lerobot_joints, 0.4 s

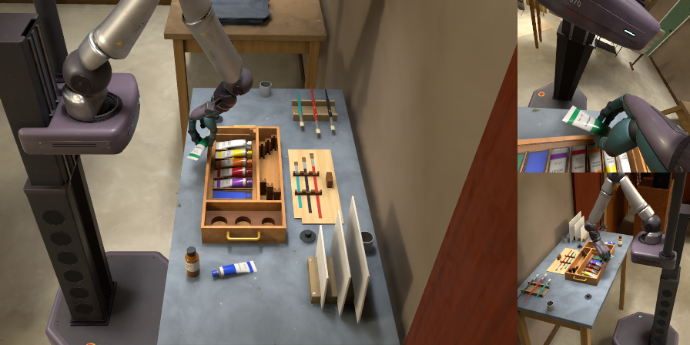R joints 6 41 15 115 6 53 -146, 332 59 121, 3 -13 -99, -87 48 -9, 22, tips 15 28 124, 24 65 126, 6 65 125, -10 42 56, -22 42 51. Torso joints 821. Base. Camera 446 -1165 1108, 3 74 -67, 100 -2 2
{"j1.pos": 5.8, "j2.pos": 41.3, "j3.pos": 14.8, "j4.pos": 115.0, "j5.pos": 6.1, "j6.pos": 53.5, "j7.pos": -146.0, "grip.pos": 23, "thumb_x.pos": 14.9, "thumb_y.pos": 27.5, "thumb_z.pos": 124.3, "index_x.pos": 23.5, "index_y.pos": 64.8, "index_z.pos": 125.6, "middle_x.pos": 5.9, "middle_y.pos": 64.6, "middle_z.pos": 125.0, "ring_x.pos": -10.4, "ring_y.pos": 42.2, "ring_z.pos": 56.1, "little_x.pos": -22.1, "little_y.pos": 42.1, "little_z.pos": 50.6, "t1.pos": 821.3, "forward.pos": 0.0, "left.pos": 0.0, "turn_left.pos": 0.0}

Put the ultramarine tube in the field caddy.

{"j1.pos": 17.1, "j2.pos": 37.5, "j3.pos": 7.3, "j4.pos": 115.4, "j5.pos": 18.0, "j6.pos": 39.1, "j7.pos": -133.2, "grip.pos": 8, "thumb_x.pos": 17.0, "thumb_y.pos": 45.0, "thumb_z.pos": 118.8, "index_x.pos": 22.1, "index_y.pos": 53.9, "index_z.pos": 122.5, "middle_x.pos": 5.5, "middle_y.pos": 56.9, "middle_z.pos": 122.3, "ring_x.pos": -10.6, "ring_y.pos": 42.3, "ring_z.pos": 56.0, "little_x.pos": -21.4, "little_y.pos": 41.3, "little_z.pos": 50.9, "t1.pos": 821.3, "forward.pos": 0.0, "left.pos": 0.1, "turn_left.pos": 0.0}
